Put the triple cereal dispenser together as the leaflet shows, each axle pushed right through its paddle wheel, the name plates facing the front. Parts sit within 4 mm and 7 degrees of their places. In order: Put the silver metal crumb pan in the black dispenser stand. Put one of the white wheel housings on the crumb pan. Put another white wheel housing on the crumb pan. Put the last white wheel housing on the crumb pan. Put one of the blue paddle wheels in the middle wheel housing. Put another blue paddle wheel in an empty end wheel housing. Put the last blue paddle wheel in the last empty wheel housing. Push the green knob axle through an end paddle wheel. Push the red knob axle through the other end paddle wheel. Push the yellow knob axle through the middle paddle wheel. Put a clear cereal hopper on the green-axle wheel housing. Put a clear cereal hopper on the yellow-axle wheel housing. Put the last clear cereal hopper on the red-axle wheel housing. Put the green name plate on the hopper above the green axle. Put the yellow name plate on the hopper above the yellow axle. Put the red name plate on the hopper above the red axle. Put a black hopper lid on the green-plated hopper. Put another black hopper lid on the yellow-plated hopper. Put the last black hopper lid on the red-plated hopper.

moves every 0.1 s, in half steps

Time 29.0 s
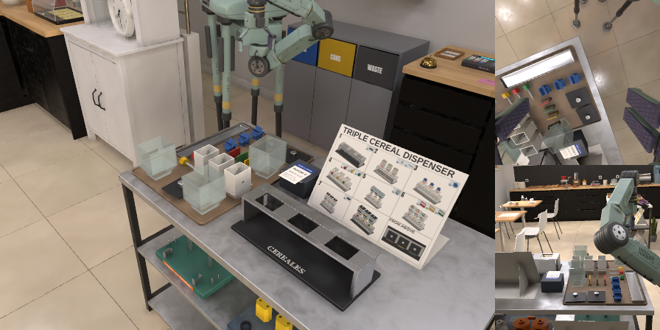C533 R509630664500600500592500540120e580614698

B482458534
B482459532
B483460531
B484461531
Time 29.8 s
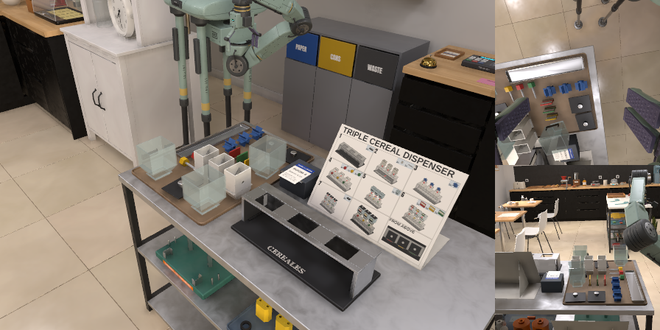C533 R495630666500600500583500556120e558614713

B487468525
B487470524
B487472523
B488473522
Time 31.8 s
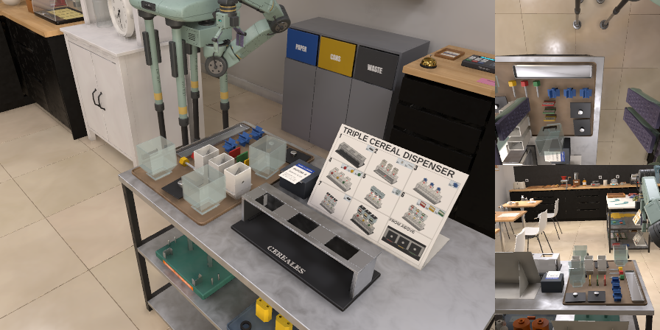C533 R482630665500600500572500569120e535614724

B501493500
B501490500
B501488501
B502485501
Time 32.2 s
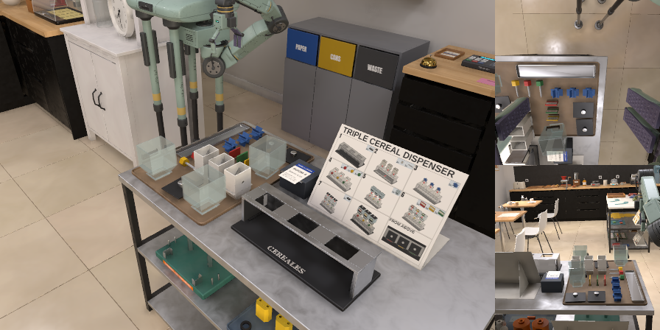C533 R479630662500600500572500570120e532614721

B502483500
B502480500
B502478500
B503476500
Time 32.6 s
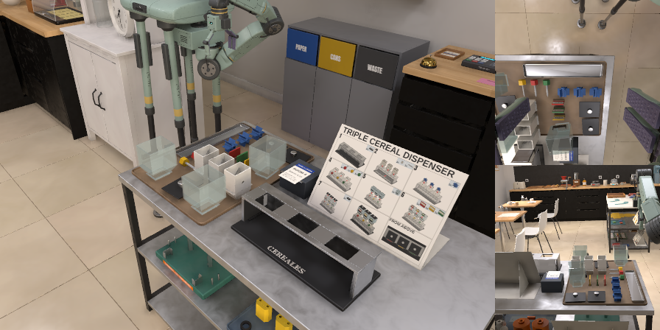C533 R473630655500600500572500570120e527614714

B503474500
B503471501
B503469501
B504468500
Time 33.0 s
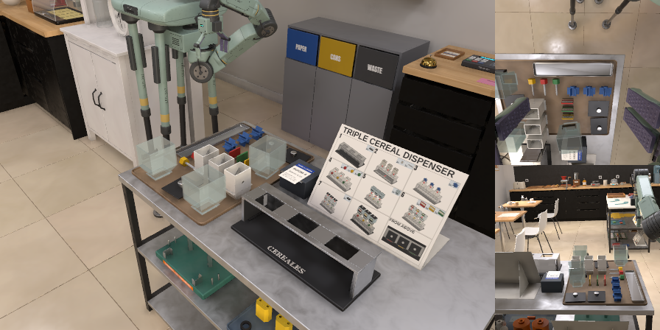C533 R465630645500600500572500570120e519614705

B504466500
B504464501
B504461501
B505461500
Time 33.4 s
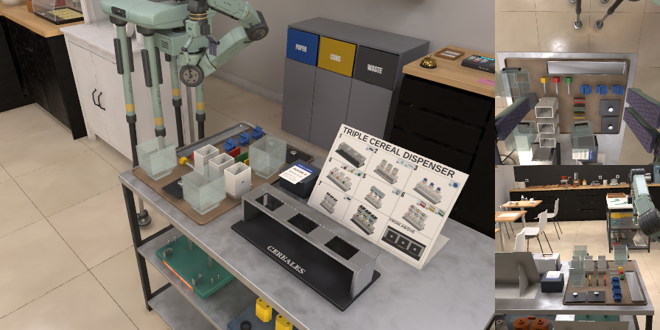C533 R455630632500600500572500570120e509614693

B505460500
B505459501
B504458501
B504456500
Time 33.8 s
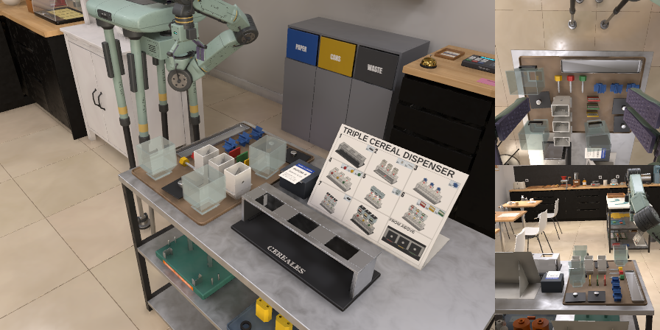C533 R444630618500600500571500570120e498614679

B505456500
B505455501
B505454501
B505453501
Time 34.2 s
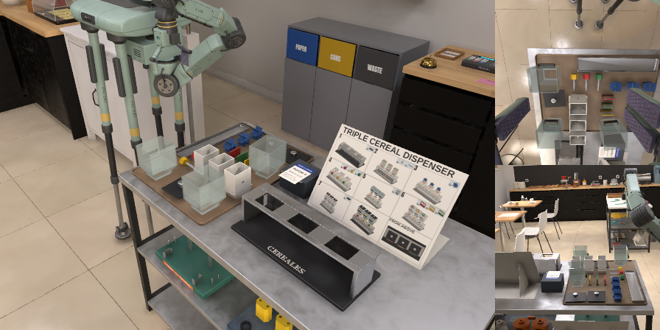C533 R431630603500600500571500570120e485614664

B506454500
B506454500
B505455501
B505455501
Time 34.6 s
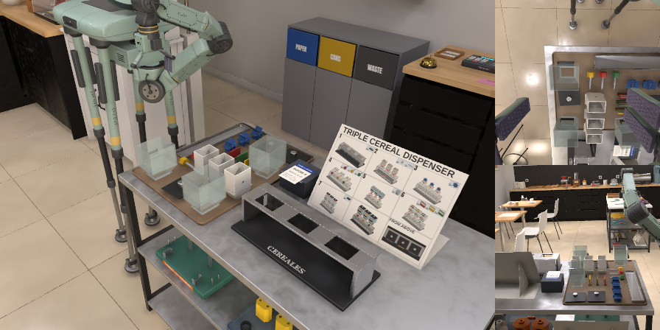C533 R419630587500600500571500570120e473614648

B505456500
B505456500
B504457501
B504457501
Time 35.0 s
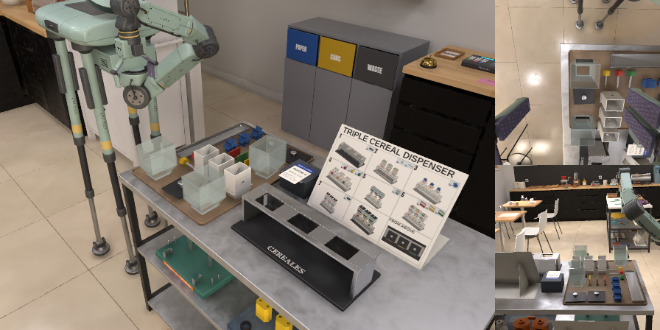C533 R407630572500600500571500570120e461614633

B505458501
B505460500
B504462500
B504462501
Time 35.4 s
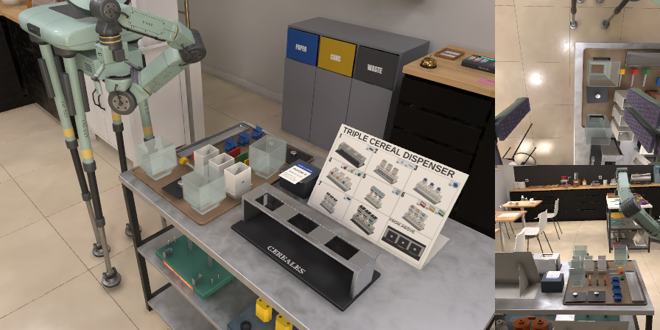C533 R396630559500600500571500570120e450614620

B504464501
B504466500
B504468500
B504469501
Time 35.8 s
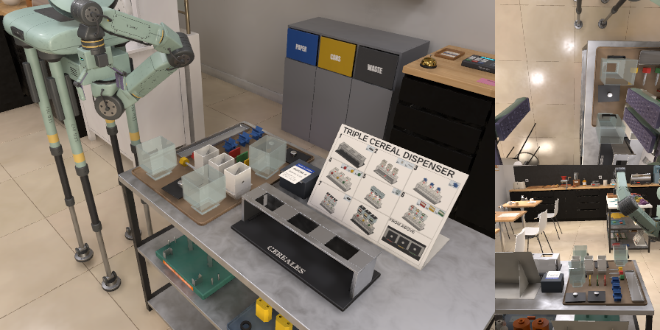C533 R387630547500600500571500570120e440614608

B503472501
B503474500
B502477500
B502479500
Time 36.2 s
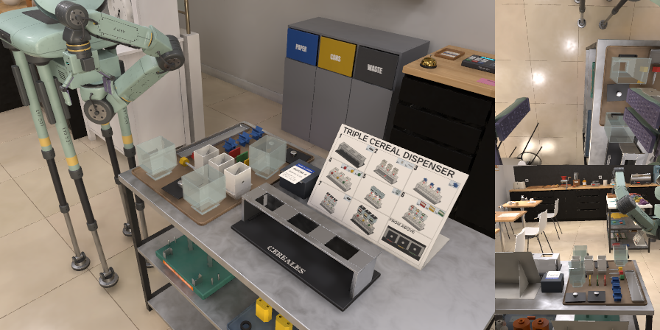C533 R380630539500600500571500571120e433614599

B502481500
B502484500
B502486500
B501489500
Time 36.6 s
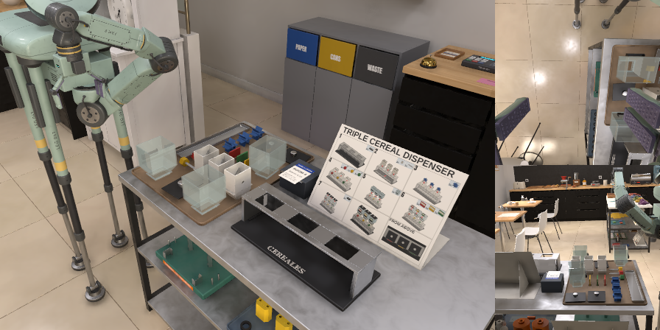C533 R376630533500600500571500571120e428614593

B501492500
B501494500
hold
hold
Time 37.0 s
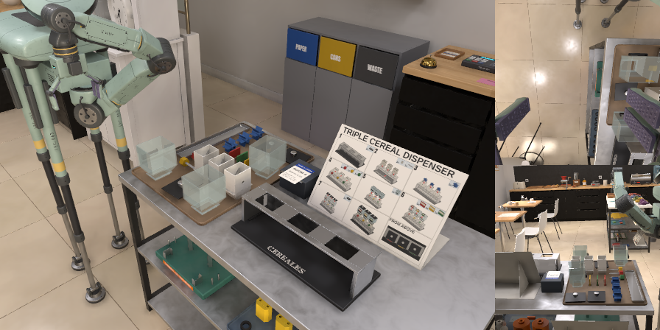C533 R375630532500600500571500571120e427614591

hold
hold
B500498502
B500496506
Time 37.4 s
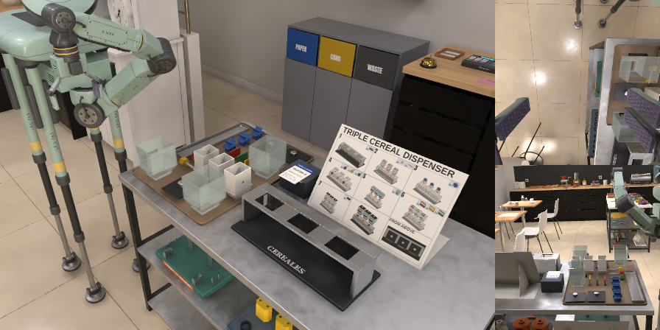C533 R375630532500600500571500571120e427614591

B500493511
B500490515
B500486520
B501483525
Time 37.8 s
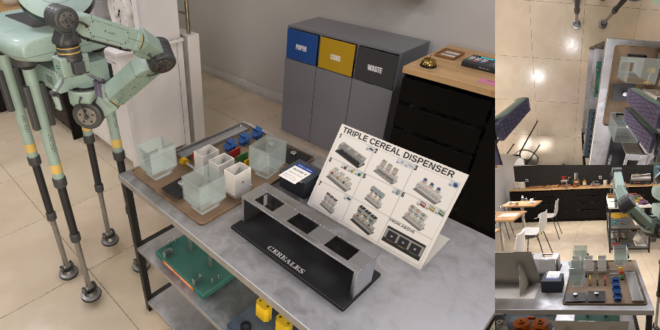C533 R377630531500600500567500574120e426614593

B501481529
B501479533
B501476537
B501473541
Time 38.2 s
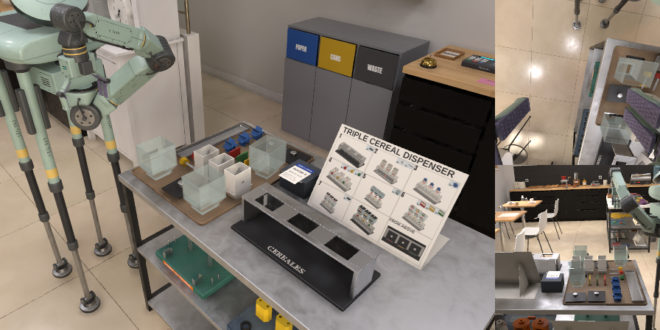C533 R382630531500600500559500581120e424614597

B501470545
B501468549
B502466552
B502464555
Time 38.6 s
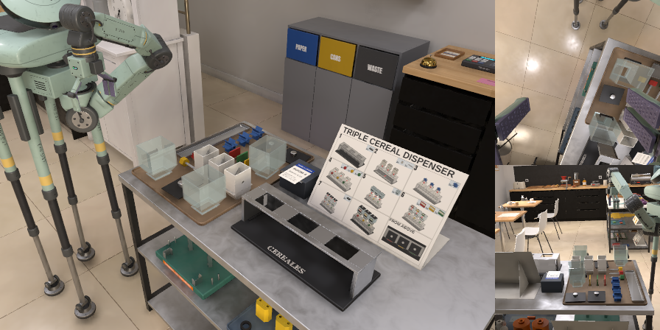C533 R389630532500600500546500589120e420614603

B502463557
B502461561
B502459563
B503457564
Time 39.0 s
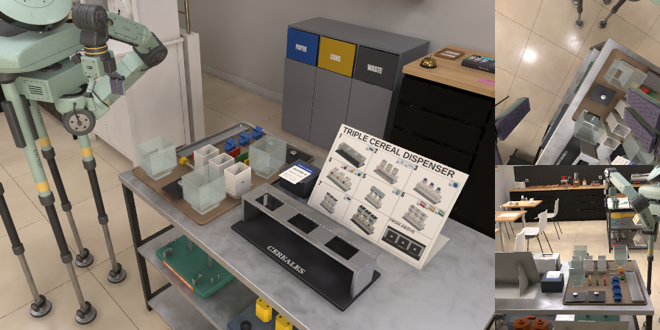C533 R396630534500600500529500596120e415614610

B503457565
B503456567
B503455569
B503456568
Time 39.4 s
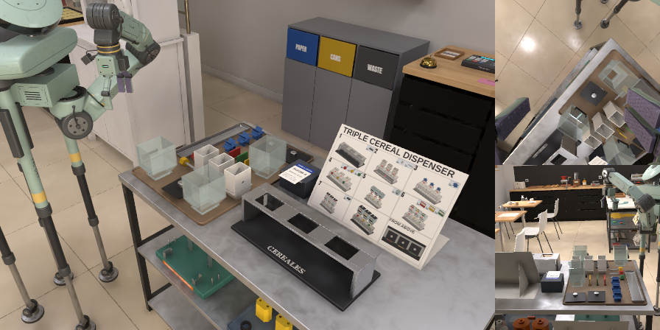C533 R405630537500600500509500600120e407614615

B503454570
B503455569
B503455569
B503456567
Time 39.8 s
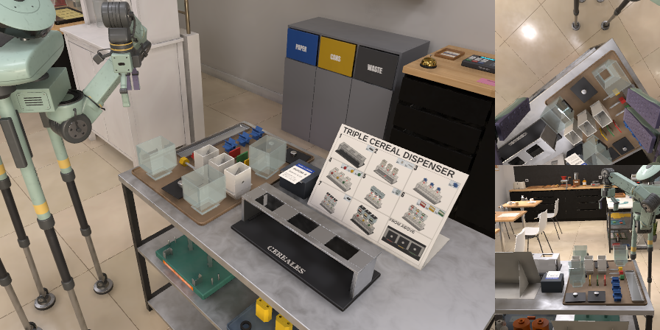C533 R412630542500600500488500599120e399614620

B503456568
B502457567
B502458564
B502459563
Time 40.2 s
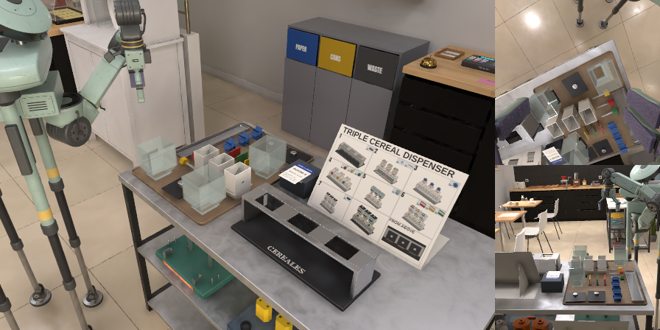C533 R418630549500600500468500595120e389614622

B503460561
B502462558
B502464554
B502466553
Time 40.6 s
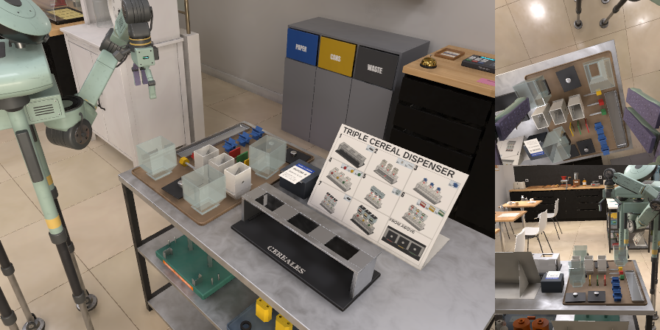C533 R422630556500600500452500588120e381614622

B502468550
B501470546
B501473541
B501475539
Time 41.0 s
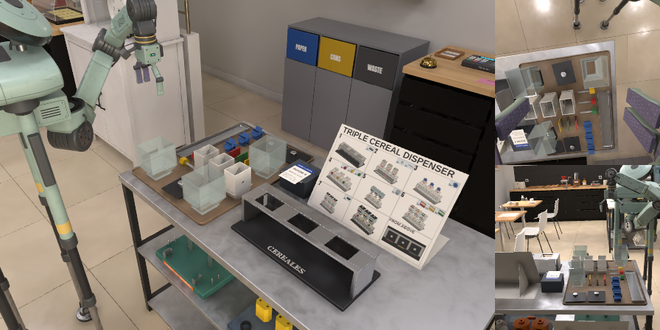C533 R425630561500600500441500580120e374614622

B501478534
B500480530
B500483525
B500486521
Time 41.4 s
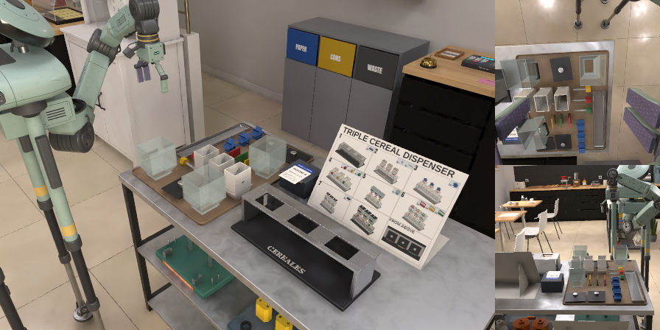C533 R426630565500600500434500575120e370614621

B500490516
B500493512
B500495508
hold
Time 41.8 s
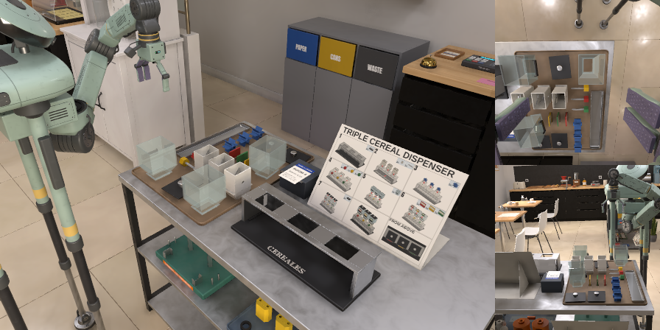C533 R426630566500600500431500573120e368614620

hold
hold
hold
hold
R513510519500500500460
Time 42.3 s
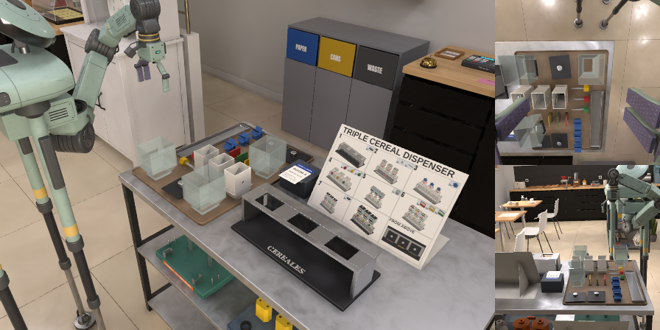C533 R426630566500600500432500573120e368614620

R526524540500500500460
R539538559500500500460e503532522
R547548569500500500460e504538524
R548554572500500500460e506542525
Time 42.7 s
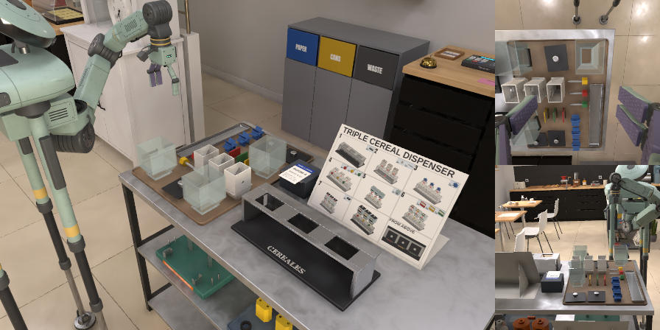C533 R434638578500600500432500573101e369620624

R550560574500500500460e507546527
R550560574502498499460
R548560574501498497460
R547560571501498497460e498526513
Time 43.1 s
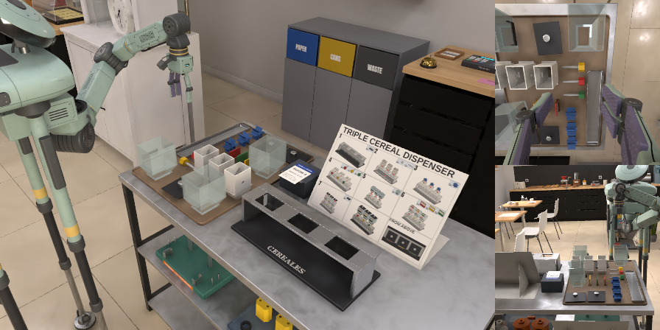C533 R444651594500600499431500573064e372630630

R550564572502498499460e494510506
R550564572502498499462e502514506
R548560572
R548562574501498497500
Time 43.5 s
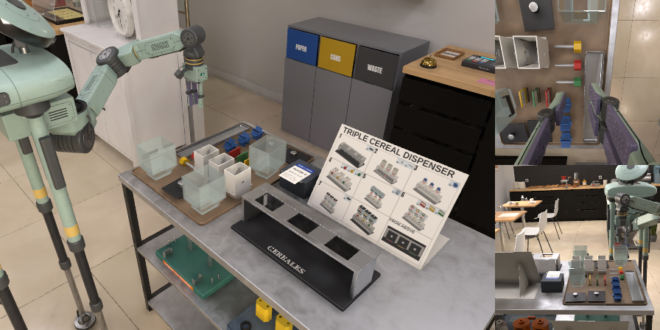C533 R455665610499600500430500572028e373634631

R550562572
R550564572501498497500
R550564572
R547562571502498499500
